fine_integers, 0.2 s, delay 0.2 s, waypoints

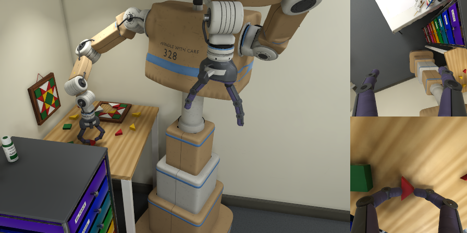R 263 -401 19, 0 1 -100, -86 51 0, 21, tips 0 -20 130, 0 17 131. L 410 257 480, 0 0 -100, 0 -100 0, 126, tips 0 75 146, 0 -74 147. Base. Camera 983 475 840, -74 -42 -53, -51 86 3
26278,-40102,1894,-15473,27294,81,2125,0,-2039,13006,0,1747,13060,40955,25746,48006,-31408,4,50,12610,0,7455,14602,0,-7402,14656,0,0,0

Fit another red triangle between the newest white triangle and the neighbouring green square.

23338,-44295,5308,-12029,28998,29,660,0,-1538,12762,0,981,12714,40960,25795,47996,-31427,7,52,12610,0,7455,14602,0,-7402,14656,10,-7,-11
